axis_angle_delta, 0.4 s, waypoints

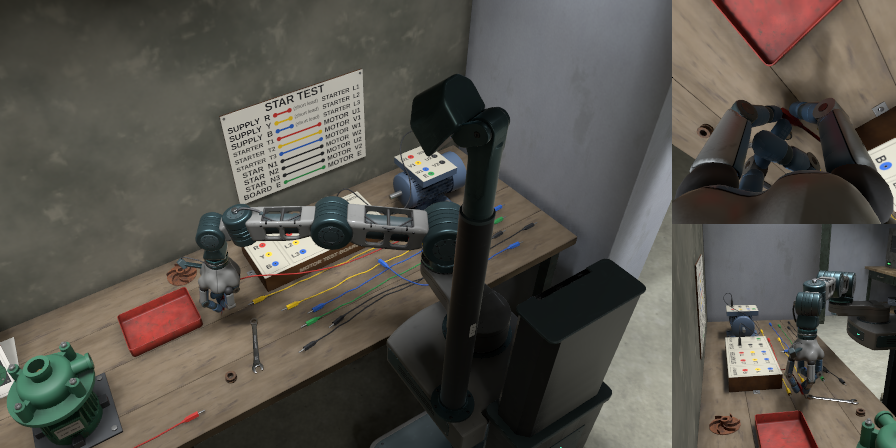R 521 464 838, 3 8 -100, 9 -99 -8, 0, tips 0 -16 158, 23 0 160, 0 -23 99, 1 0 147. Base. Camera -532 624 2006, 67 -32 -67, -49 -87 -7

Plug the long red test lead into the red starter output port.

position: -0.6 -4.4 5.9; rotation: -0.01 -0.50 0.87 13.9; thumb: 0.0 0.0 0.0; index: -1.6 0.0 -0.7; middle: 0.0 0.0 0.0; ring: 0.8 0.0 -0.5
base: 0.0 0.0 0.0
